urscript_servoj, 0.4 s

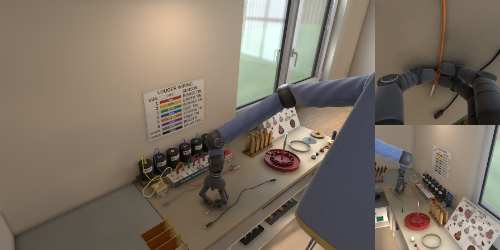R joints 71 14 -108 92 -65 -16 -52, 620 87 4, -5 7 -100, -78 -63 -1, 4, tips 0 -15 158, 15 12 160, -15 11 160. Torso joints 907. Base. Camera -91 650 937, 76 -45 -46, -52 -85 -3
servoj([1.2320, 0.2366, -1.8764, 1.6062, -1.1343, -0.2863, -0.9102])
rq_move(248)
set_thumb([0.000, -0.015, 0.158])
set_index([0.015, 0.012, 0.160])
set_middle([-0.015, 0.011, 0.160])
set_torso([0.907])
set_base([0.000, 0.000, 0.0000])

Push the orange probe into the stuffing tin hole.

servoj([1.2512, 0.2485, -1.8638, 1.6348, -1.1545, -0.2766, -0.8933])
rq_move(255)
set_thumb([0.000, -0.012, 0.157])
set_index([0.015, 0.010, 0.159])
set_middle([-0.015, 0.008, 0.159])
